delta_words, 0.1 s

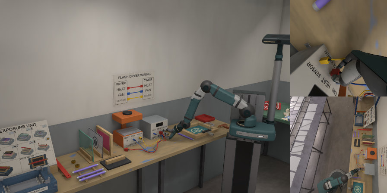R 150 882 2108, -90 0 43, -5 99 -11, 7, tips 15 31 124, 15 62 125, 7 45 63. Base. Camera 936, 0 26 97, 100 -1 0

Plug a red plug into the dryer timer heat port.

R left 4 up 2 away 4 tipaway 0 close 7t504530487i506469486m500500500 B500500500
